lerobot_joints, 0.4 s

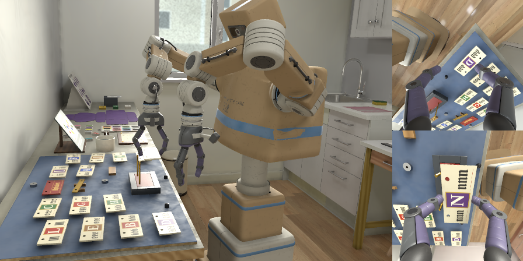R joints 116 8 -111 99 -69 21 10, 375 -107 137, 0 0 -100, -98 17 0, 54, tips 0 -36 146, 0 34 146. L joints 125 28 -119 115 -67 22 29, 361 225 159, 0 0 -100, 82 57 0, 68, tips 0 43 146, 0 -42 147. Torso joints 491. Base. Camera 745 1138 518, -39 -89 -22, -92 39 3
{"right_j1.pos": 115.5, "right_j2.pos": 8.0, "right_j3.pos": -110.8, "right_j4.pos": 98.9, "right_j5.pos": -69.2, "right_j6.pos": 21.0, "right_j7.pos": 10.3, "right_grip.pos": 42, "right_thumb_x.pos": 0.0, "right_thumb_y.pos": -36.1, "right_thumb_z.pos": 145.7, "right_index_x.pos": 0.0, "right_index_y.pos": 34.0, "right_index_z.pos": 146.2, "left_j1.pos": 125.5, "left_j2.pos": 28.2, "left_j3.pos": -119.3, "left_j4.pos": 115.2, "left_j5.pos": -66.8, "left_j6.pos": 21.8, "left_j7.pos": 28.7, "left_grip.pos": 54, "left_thumb_x.pos": 0.0, "left_thumb_y.pos": 42.7, "left_thumb_z.pos": 146.3, "left_index_x.pos": 0.0, "left_index_y.pos": -41.6, "left_index_z.pos": 146.9, "t1.pos": 490.8, "forward.pos": 0.0, "left.pos": 0.0, "turn_left.pos": 0.0}

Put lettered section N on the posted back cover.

{"right_j1.pos": 114.1, "right_j2.pos": 7.1, "right_j3.pos": -112.9, "right_j4.pos": 93.8, "right_j5.pos": -68.5, "right_j6.pos": 21.2, "right_j7.pos": 6.1, "right_grip.pos": 31, "right_thumb_x.pos": 0.0, "right_thumb_y.pos": -29.3, "right_thumb_z.pos": 144.9, "right_index_x.pos": 0.0, "right_index_y.pos": 23.5, "right_index_z.pos": 144.3, "left_j1.pos": 125.5, "left_j2.pos": 28.2, "left_j3.pos": -119.3, "left_j4.pos": 115.1, "left_j5.pos": -66.8, "left_j6.pos": 21.8, "left_j7.pos": 28.7, "left_grip.pos": 54, "left_thumb_x.pos": 0.0, "left_thumb_y.pos": 42.8, "left_thumb_z.pos": 145.5, "left_index_x.pos": 0.0, "left_index_y.pos": -42.0, "left_index_z.pos": 146.9, "t1.pos": 490.8, "forward.pos": 0.2, "left.pos": 0.1, "turn_left.pos": 0.0}
